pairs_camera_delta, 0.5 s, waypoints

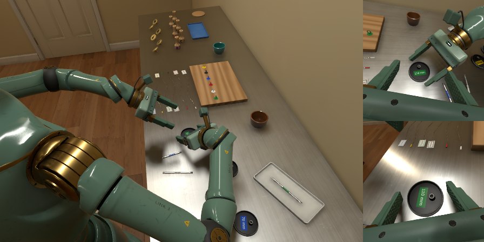R 30 45 890, -42 -6 91, 83 -43 35, 85. L -32 -20 833, 87 40 29, -10 72 -69, 88. Camera 691, -6 -69 -72

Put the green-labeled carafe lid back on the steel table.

R: position x=-1 y=+0 z=+2 rotation rx=+0.0 ry=+0.1 rz=+0.0 grip=-40 | L: position x=+0 y=+0 z=+0
